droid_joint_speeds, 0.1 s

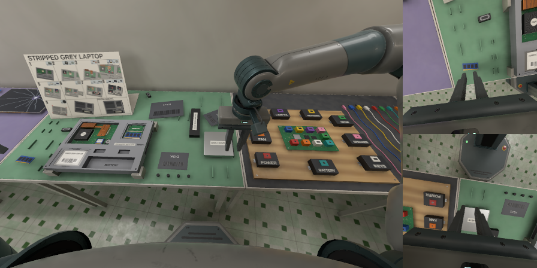R joints 104 31 -99 134 -83 80 102, 413 -99 134, 0 0 -100, 0 100 0, 30. L joints 66 95 -68 84 92 -86 -13, 401 768 98, 2 1 -100, -5 -100 -1, 20. Torso joints 623. Base. Camera 130 5 560, 62 2 -78, 3 -100 0

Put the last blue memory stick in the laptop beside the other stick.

[0.00, 0.00, 0.00, 0.00, 0.00, 0.00, 0.00, 0.77, 0.17, -0.05, -0.16, -0.05, 0.02, -0.02, -0.08, 0.84, -0.001, 0.000, 0.000, 0.00]
